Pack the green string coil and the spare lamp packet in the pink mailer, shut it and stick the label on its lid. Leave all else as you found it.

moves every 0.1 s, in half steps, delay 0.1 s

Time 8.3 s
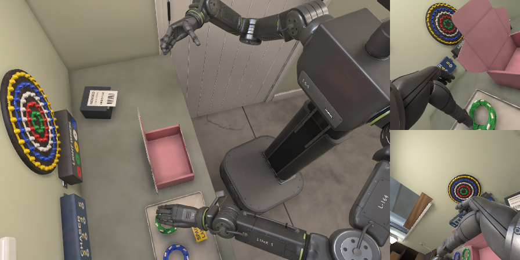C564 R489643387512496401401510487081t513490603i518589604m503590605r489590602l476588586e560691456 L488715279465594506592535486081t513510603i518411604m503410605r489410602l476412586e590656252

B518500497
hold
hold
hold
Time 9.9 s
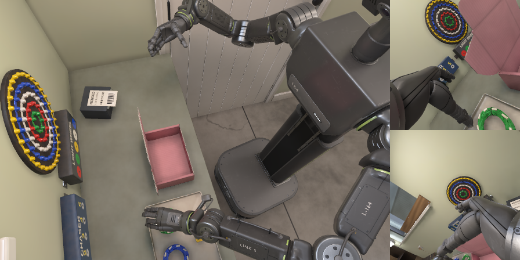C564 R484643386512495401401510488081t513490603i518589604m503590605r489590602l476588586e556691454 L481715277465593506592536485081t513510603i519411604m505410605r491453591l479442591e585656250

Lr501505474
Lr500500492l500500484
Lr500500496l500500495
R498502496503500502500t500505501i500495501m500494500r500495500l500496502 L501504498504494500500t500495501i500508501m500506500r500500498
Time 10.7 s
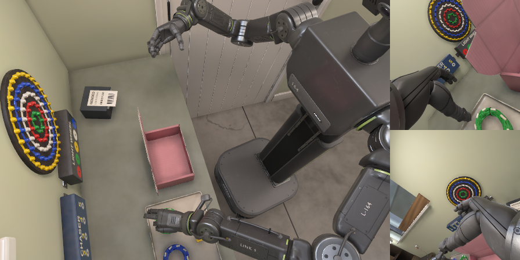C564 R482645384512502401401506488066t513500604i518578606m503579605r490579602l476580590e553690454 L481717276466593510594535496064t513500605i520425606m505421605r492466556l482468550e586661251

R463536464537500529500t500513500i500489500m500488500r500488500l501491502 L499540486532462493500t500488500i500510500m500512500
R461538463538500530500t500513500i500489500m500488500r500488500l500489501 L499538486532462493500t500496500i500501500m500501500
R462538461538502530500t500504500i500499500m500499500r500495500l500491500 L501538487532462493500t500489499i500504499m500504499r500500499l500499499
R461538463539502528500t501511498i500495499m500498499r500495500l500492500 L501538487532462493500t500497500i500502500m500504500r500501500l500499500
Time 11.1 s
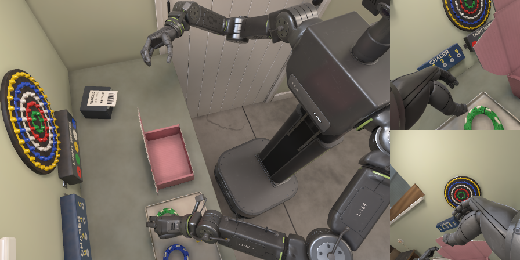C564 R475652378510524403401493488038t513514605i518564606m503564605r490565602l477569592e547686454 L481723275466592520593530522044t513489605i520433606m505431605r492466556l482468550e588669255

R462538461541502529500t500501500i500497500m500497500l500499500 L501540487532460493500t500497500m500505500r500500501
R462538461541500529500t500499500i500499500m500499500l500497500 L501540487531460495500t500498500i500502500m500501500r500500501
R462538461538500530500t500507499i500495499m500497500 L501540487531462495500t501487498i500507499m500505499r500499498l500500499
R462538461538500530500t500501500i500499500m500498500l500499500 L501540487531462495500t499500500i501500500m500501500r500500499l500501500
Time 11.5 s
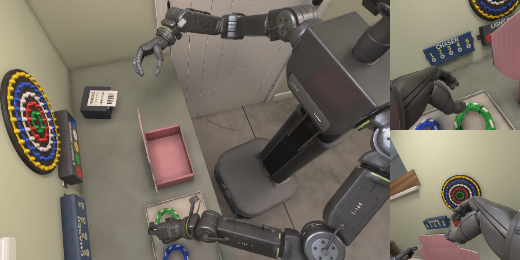C564 R468659372504546411403479485034t513517604i518562605m503563605r490561602l477564592e540682453 L480730273464589529586520546036t513484604i520437605m505435605r492466556l482467550e588676260

R462538461538502530500t500506499i500496499l500499500 L499540486530462492500t500503500i500499500
R462540461538502530500t501511497i500493499m500495499 L501538487530462492500r500500501
R461540460538502530500t500497501i500501500m500499500 L501536487529464494500e489518526
R466536464536500526500 L501528491524472495500i500499500
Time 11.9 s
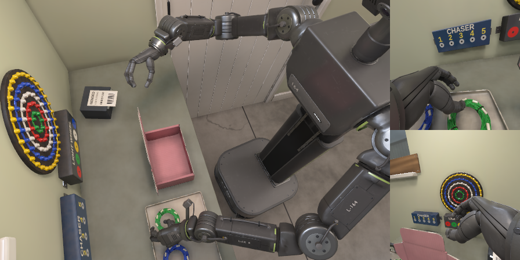C564 R461667366494564423408467479019t513526603i518556604m503559605r490561602l477563592e534681449 L480737271460584536575507566035t513484604i520437605m505437605r492466555l482468550e587681264

R473530468531500523500
R481520477522500518500
hold
R499504495 L504498500
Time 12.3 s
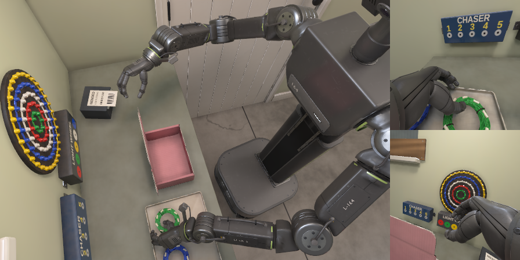C564 R456672361486574434412460473030t513518605i518561605m503560605r490561602l477563592e531681445 L480740270458582539568500573036t513485604i520436605m505437605r492466555l482468550e587682266

hold
hold
hold
hold
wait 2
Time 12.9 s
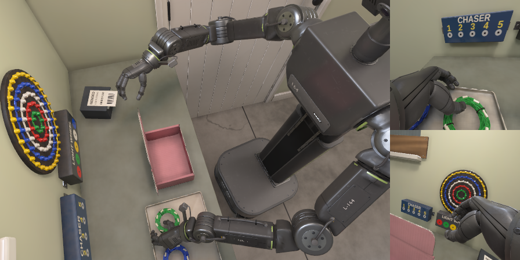C564 R456673361485575435413459473030t513518605i518561605m503560605r490561602l477563592e531681445 L480740270458582539568500573036t513485604i520436605m505437605r492466555l482468550e587682266

R504496500
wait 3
L502514501
L501530503
L502538504
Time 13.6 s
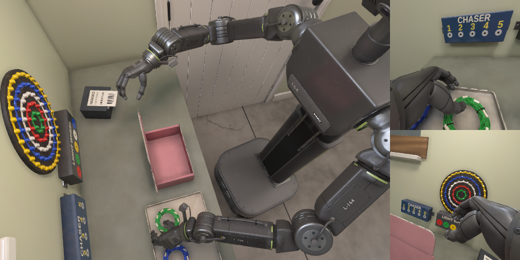C564 R456672361485575435413459473030t513518605i518561605m503560605r490561602l477563592e531681445 L480741270458582539568500573036t513485604i520436605m505437605r492466555l482468550e586682267

L502536504
hold
L504512500
hold
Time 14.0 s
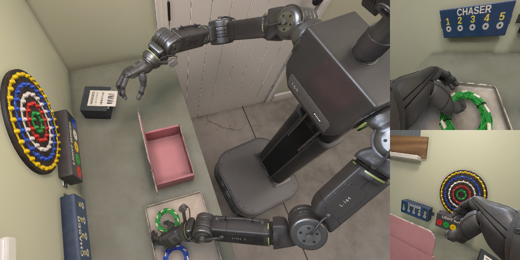C564 R456672361485575435413459473030t513518605i518561605m503560605r490561602l477563592e531681445 L480746270458582539568500573036t513485604i520436605m505437605r492466555l482468550e585684269

Lt500497500i500502500m500503500
Lt500495500i500505500m500505500
hold
Lt500496500i500505500m500505500
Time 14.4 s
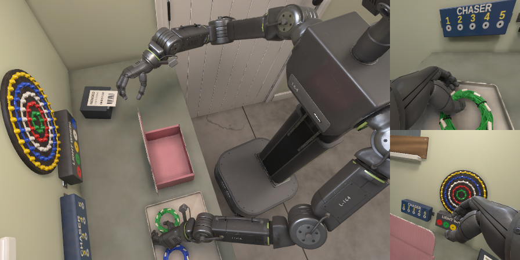C564 R456672361485575435413459473030t513518605i518561605m503560605r490561602l477563592e531681445 L480746270458582539568500573028t513481604i520440605m505440605r492466555l482468550e585684269

Lt500497500i500505500m500505500
Lt500497500m500505500
Lt500497500i500505500m500505500
Lt500497500i500505500m500505500
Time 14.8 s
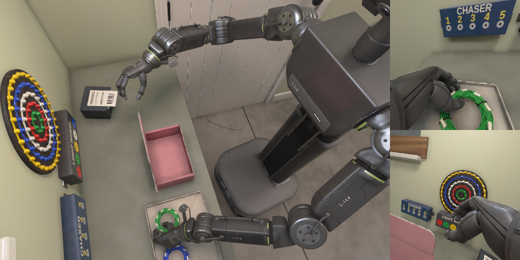C564 R456672361485575435413459473030t513518605i518561605m503560605r490561602l477563592e531681445 L480746270458582539568500573020t513478604i520445605m506445605r492466555l482468550e585684269

Lt500497500i500505500m500505500
Lt500497500i500505500m500505500
Lt499500500i500501500m499500500
Lt500494499i499502499m499502499r500500499
Lt501488497i499504498m499504498r500500497l501500498
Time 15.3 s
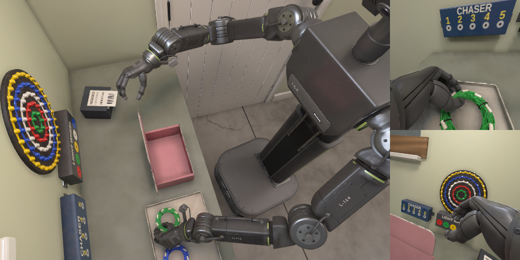C564 R456672361485575435413459473030t513518605i518561605m503560605r490561602l477563592e531681445 L480746270458582539568500573016t513477605i520449606m506448605r492466555l482468550e585684269

Lt502484495i499506497m500506497
Lt501486496i499507498
Lt501488497m500507498r500500498l501500498
Lt501491498i499506499m499505499r500500498
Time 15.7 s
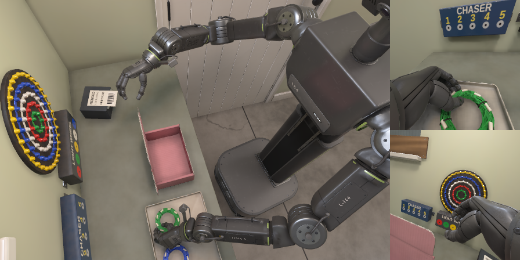C564 R456672361485575435413459473030t513518605i518561605m503560605r490561602l477563592e531681445 L480746270458582539568500573013t513475604i520449605m506449605r492466553l483468548e585684269

Lr500500498l500500498
Lt501489497i499506498r500500498l500500498
Lt501487496m500506498r500500498
Lt501486495i499507497m500506497r500500498l500500498
L502486501t501485495m500507497r500499498l500499498
L502462501t501488496i499506498m500506498
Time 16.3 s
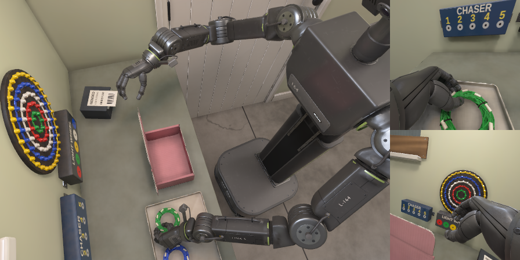C564 R456672361485575435413459473030t513518605i518561605m503560605r490561602l477563592e531681445 L480746270458582539568500573013t513475604i520450605m505449605r492466549l482467545e585684269

L507434516t501490498i499505499m500504499
L519416539t501490497r499499499l500499499
L527416560t501489497m499505498
R504498500 L530432567t502487496i499506498m499506497e525500482
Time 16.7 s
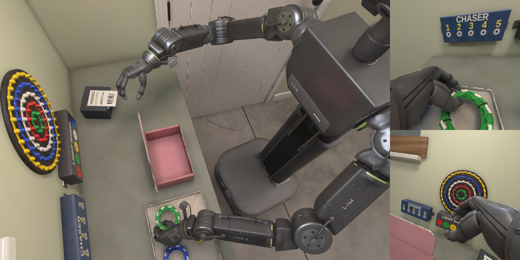C564 R456672361485575435413459473030t513518605i518561605m503560605r490561602l477563592e531681445 L481737274458582539568500573014t512476604i520450605m506449605r492465548l482466543e590683265

L529450568500502500500t502486496i499507498m499507497r500499499l500499500
L528462567t502485495i499507497
L528464579
L526460601502502501500
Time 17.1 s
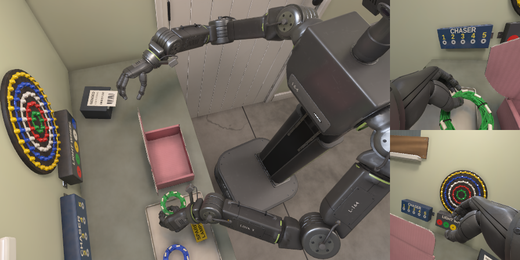C564 R456672361485575435413459473030t513518605i518561605m503560605r490561602l477563592e531681445 L485728285458582539568500573013t512475604i520450605m505449605r491464547l482465543e593684264

L520460623502504501500
L506466639e465520551
L489478640e449518567
L470490640500502500500e437514583
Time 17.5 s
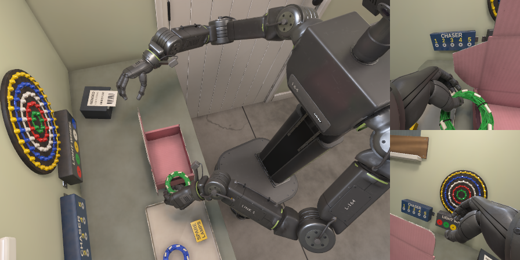C564 R456672361485575435413459473030t513518605i518561605m503560605r490561602l477563592e531681445 L487723305459582540569500572013t512475604i520450605m505449605r491464547l482465543e589688271

L460498639e431510596
L454502638500502500500e429504604
L454504629e436496604
L459504613e445492597
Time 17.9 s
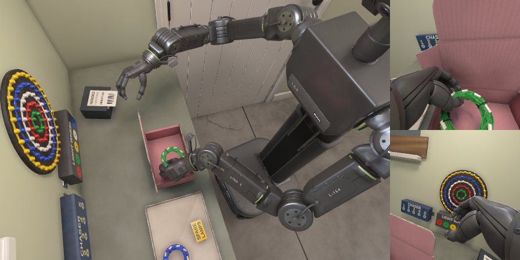C564 R456673361485575435413459473030t513518605i518561605m503560605r490561602l477563592e531681445 L480723327459582540570500571013t512475604i520450605m505449605r491464547l482465543e577689287

L472502583e461490574
L486500547
hold
Lt503490498i499505499m500505498
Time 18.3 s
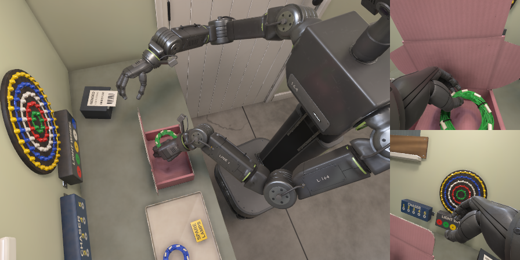C564 R456673361485575435413459473030t513518605i518561605m503560605r490561602l477563592e531681445 L475723341459582540570500571013t512475604i520450605m505449605r491464547l482465543e572688296

hold
hold
L502516501
L502536501e495498504
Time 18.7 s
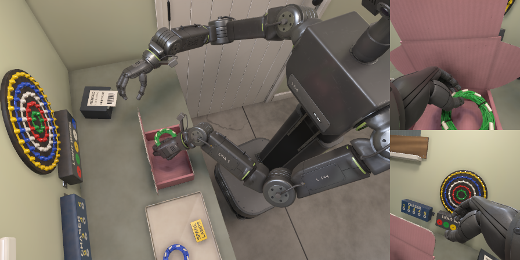C564 R456672361485575435413459473030t513518605i518561605m503560605r490561602l477563592e531681445 L475724341459582540570500571014t513476605i520450605m505449605r491464547l482465543e572688297

L502566501e489490503
L503588499t501488496e482482503
L504596498t501487496i499506498m500505498e479480511
L505590496t501485495i499507497m500506497e480482518
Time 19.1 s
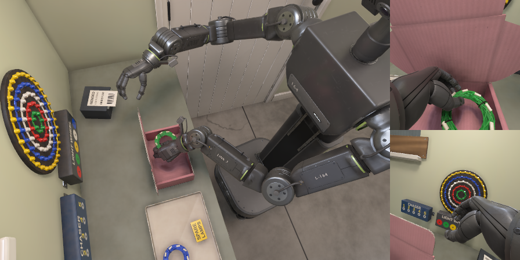C564 R456672361485575435413459473030t513518605i518561605m503560605r490561602l477563592e531681445 L474735341459582540570500571014t513476605i520450606m505449605r491464547l482465543e570686298

L503568495i499508497e486490520
L503542495t501489497i499506498m500505498e492496518
L504520498t501496499i499502500m500502500
Lt500501500i500499500m500499500
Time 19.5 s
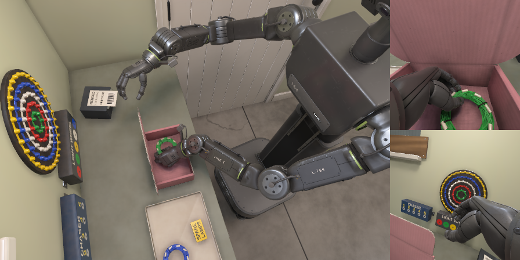C564 R456673361485575435413459473030t513518605i518561605m503560605r490561602l477563592e531681445 L474746341459582540570500571013t513476604i520450605m505449605r491464547l482465543e569685300

L503502499t500501500i500498500m500499500
Lt500502500i500498500m500498500
Lt500502500i500497500m500497500
Lt500506500i500493500m500493500r500501501l500500501
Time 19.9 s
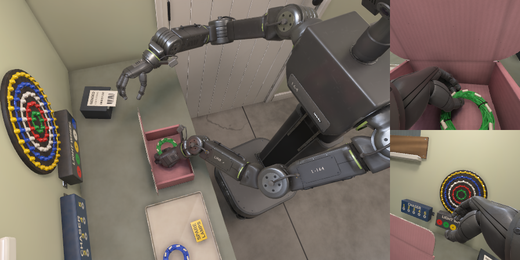C564 R456672361485575435413459473030t513518605i518561605m503560605r490561602l477563592e531681445 L475747341459582540570500571018t513478605i520448605m505448605r491464547l482465543e569685301

Lt500505500i500493500m500491500r500502503l500500502
Lt500503500m500491500r500501505l500501503
Lm500493500r500501503l501502505
Lt500499500r500500502
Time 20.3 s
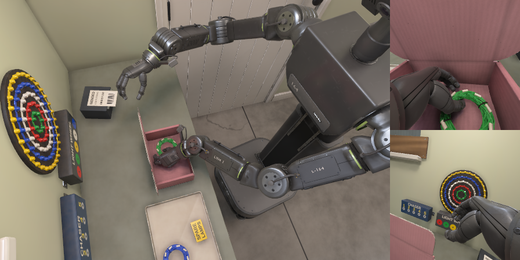C564 R456673361485575435413459473030t513518605i518561605m503560605r490561602l477563592e531681445 L474747341459582540570500571030t513482605i520441606m505439605r492466551l481466545e569685301

Lm500501500r500500502l500500502
Lm500503500l500500501
Lr500500502l500500501
Lr500500502
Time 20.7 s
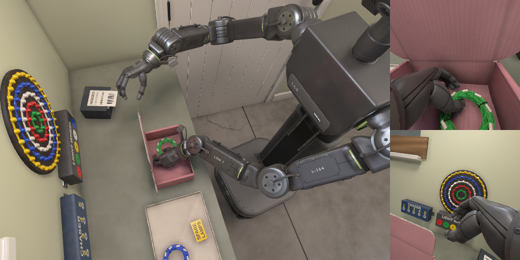C564 R456673361485575435413459473030t513518605i518561605m503560605r490561602l477563592e531681445 L474747341459582540570500571030t513481605i520440606m505438605r492466553l482467548e569685301

hold
Lr500500502l500500501
L503486499
L504466498
L504436498
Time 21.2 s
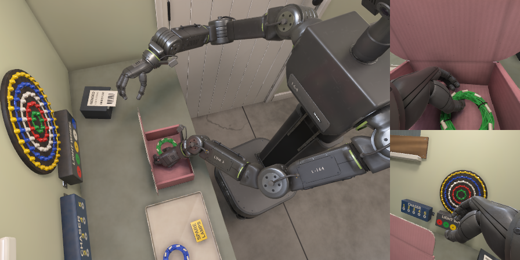C564 R456673361485575435413459473030t513518605i518561605m503560605r490561602l477563592e531681445 L474745341459582540570500571029t513481605i520440606m505439605r492466555l482467550e569685300

L504404498e490474454
L512390484498504499500e491466437
L525396457495508497500e503464413
L542424425491514495500t500504500i500496500m500497501e521466394
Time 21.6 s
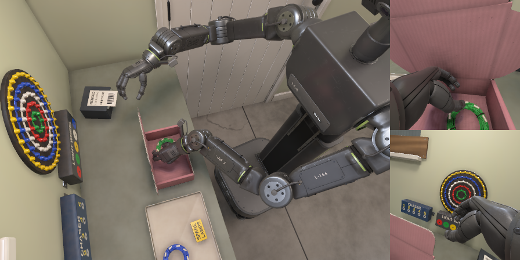C564 R456673361485574435413459473030t513518605i518561605m503560605r490561602l477563592e531681445 L476729339460583540571500570029t513481605i520440606m505439605r492466556l482467550e568681290

L556458398488518493500e539470383
L566486381486522492500t500505500i500495500m500495500e554472381
L570502374486524489500t500504500i500496500e561470385
L571508372486524489500t500504500i500496500m500496500e567464391
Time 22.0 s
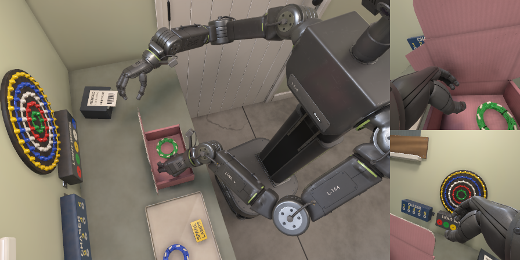C564 R456673361485575435413459473030t513518605i518561605m503560605r490561602l477563592e531681445 L486725321468587538578502562038t513486605i520435606m505435605r492466556l482467550e576676271

L571510372486524489500t500505500i500495500m500495500e571460400
L572510371486524489500e573454408
L572512371486524489500t500505500i500495500m500495500e575452417
L570510370485522491500e573448424
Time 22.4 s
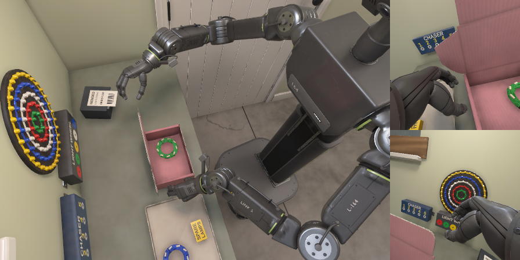C564 R456672361485574435413459473030t513518605i518561605m503560605r490561602l477563592e531681445 L497727300478592534586502551048t512491605i520430606m505430605r492466556l482467550e588670255

L571510372485522491500t500505500i500495500m500495500e572446433
L568516377485522491500m500497500
L562530388487520490500
L550546411491516492500
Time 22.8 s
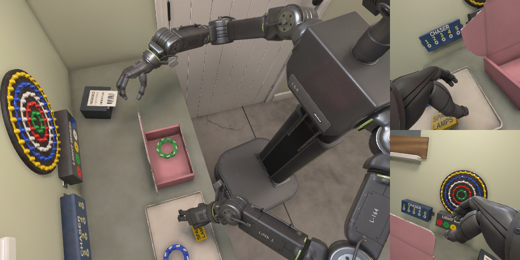C564 R456672361485575435413459473030t513518605i518561605m503560605r490561602l477563592e531681445 L509730280487595528592501539057t512495605i520425606m505426605r492466556l482467550e600662245

L530560446
L515558474497504498500
hold
hold
